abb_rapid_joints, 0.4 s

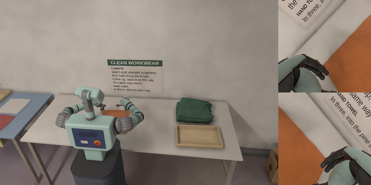R joints 59 22 -45 63 56 -79 62, 621 -92 74, -10 -1 -100, 99 9 -10, 36, tips 12 15 104, 18 64 105, 3 64 105. L joints 59 36 -56 75 61 -80 78, 602 157 73, -10 -1 -99, -99 -8 10, 36, tips 13 -15 105, 18 -64 105, 3 -64 106. Torso joints 292. Base. Camera -1073 -579 1449, 82 16 -55, 16 -99 -6
T_ROB_R: MoveAbsJ [59.4,21.7,-45.4,63.2,55.7,-79.2,61.9], vmax, fine, tool0;
T_ROB_R: g_MoveTo 35.8;
T_ROB_R: Set_thumb [12.3,15.4,104.5];
T_ROB_R: Set_index [17.7,63.9,104.8];
T_ROB_R: Set_middle [3.3,63.7,105.1];
T_ROB_L: MoveAbsJ [58.7,35.7,-55.6,75.2,61.3,-79.9,78.3], vmax, fine, tool0;
T_ROB_L: g_MoveTo 36.0;
T_ROB_L: Set_thumb [12.5,-15.1,104.6];
T_ROB_L: Set_index [17.7,-63.6,105.5];
T_ROB_L: Set_middle [3.3,-63.6,105.6];
Set_torso [292.1];
Set_base [0.0,0.0,0.0];

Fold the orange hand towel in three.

T_ROB_R: MoveAbsJ [58.7,22.5,-45.2,64.8,55.9,-79.6,62.3], vmax, fine, tool0;
T_ROB_R: g_MoveTo 35.7;
T_ROB_R: Set_thumb [12.5,15.7,104.5];
T_ROB_L: MoveAbsJ [58.8,35.6,-55.7,76.1,61.2,-81.0,79.4], vmax, fine, tool0;
T_ROB_L: g_MoveTo 35.8;
T_ROB_L: Set_thumb [12.7,-14.9,104.6];
T_ROB_L: Set_middle [3.3,-63.8,105.7];
Set_base [13.1,21.2,2.8];
